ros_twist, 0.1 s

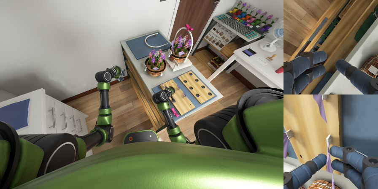R 439 -278 93, 38 -28 -88, -32 85 -41, 4, tips 0 -13 144, 12 7 146, -12 7 146. L 612 91 152, 33 -24 -91, 74 -53 41, 13, tips 0 16 145, 12 -14 146, -12 -15 146. Base. Camera 95 -8 804, 45 -6 -89, -13 -99 0

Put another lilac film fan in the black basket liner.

right_twist: {linear: {x: 0.000, y: -0.001, z: 0.066}, angular: {x: 0.00, y: 0.00, z: 0.00}}
right_gripper: {position: 0.000}
right_thumb: {thumb_x: 0.000, thumb_y: 0.000, thumb_z: 0.000}
right_index: {index_x: 0.000, index_y: 0.000, index_z: 0.000}
right_middle: {middle_x: 0.000, middle_y: 0.000, middle_z: 0.000}
left_twist: {linear: {x: 0.000, y: 0.000, z: 0.000}, angular: {x: 0.00, y: 0.00, z: 0.00}}
left_gripper: {position: 0.014}
left_thumb: {thumb_x: 0.000, thumb_y: 0.000, thumb_z: 0.000}
left_index: {index_x: 0.000, index_y: 0.000, index_z: 0.000}
left_middle: {middle_x: 0.000, middle_y: 0.000, middle_z: 0.000}
cmd_vel: {linear: {x: 0.000, y: 0.000}, angular: {z: 0.00}}
